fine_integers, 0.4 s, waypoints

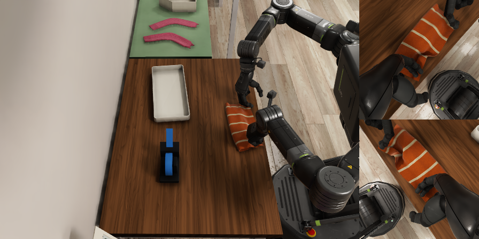R 406 -116 47, -60 5 -80, 70 50 -50, 44, tips 15 18 124, 24 77 125, 7 76 125, -10 40 66, -21 39 60. L 385 90 46, -58 -17 -80, -79 36 50, 44, tips 15 -17 124, 24 -76 126, 6 -77 125, -10 -40 66, -21 -39 60. Base. Camera 664 954 1078, 4 -68 -74, -100 -5 -1
40584,-11599,4743,-12799,-21830,3658,4374,1453,1769,12408,2370,7672,12527,677,7613,12531,-962,4042,6597,-2147,3886,5964,38495,9000,4634,14760,-20354,-2839,4441,1456,-1707,12415,2367,-7637,12555,646,-7659,12549,-974,-4025,6582,-2129,-3928,5975,0,0,0

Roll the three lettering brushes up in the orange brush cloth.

42788,-11811,5254,-15251,-22369,2323,2782,1571,2221,12412,2372,6959,12531,677,6862,12538,-966,4065,6600,-2110,3895,5896,40669,9626,5205,17303,-20601,-1650,2216,1539,-2400,12420,2370,-6687,12562,645,-6844,12535,-974,-4025,6682,-2129,-3828,5975,16,20,5
